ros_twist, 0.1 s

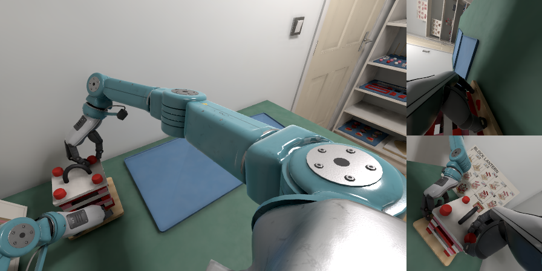R 638 -268 142, 0 1 -100, 28 96 1, 21, tips 15 27 124, 24 63 125, 6 63 125. L 540 -168 23, 46 -22 -86, 40 92 -2, 41, tips 9 -9 124, 13 -87 125, 6 -43 70. Base. Head -59 37. Camera 119 -73 559, 41 -68 -60, -86 -52 0

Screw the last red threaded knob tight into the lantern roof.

right_twist: {linear: {x: -0.002, y: 0.009, z: 0.006}, angular: {x: -0.06, y: 0.02, z: -0.20}}
right_gripper: {position: 0.002}
right_thumb: {thumb_x: 0.012, thumb_y: 0.070, thumb_z: -0.032}
right_index: {index_x: -0.001, index_y: -0.037, index_z: -0.016}
right_middle: {middle_x: -0.010, middle_y: -0.043, middle_z: -0.016}
left_twist: {linear: {x: 0.000, y: 0.000, z: 0.000}, angular: {x: 0.00, y: 0.00, z: 0.00}}
left_gripper: {position: 0.045}
left_thumb: {thumb_x: 0.010, thumb_y: -0.001, thumb_z: 0.000}
left_index: {index_x: 0.000, index_y: 0.000, index_z: 0.000}
left_middle: {middle_x: 0.000, middle_y: 0.000, middle_z: 0.000}
cmd_vel: {linear: {x: 0.000, y: 0.000}, angular: {z: 0.00}}
head: {pan: 0.00, tilt: 0.00}
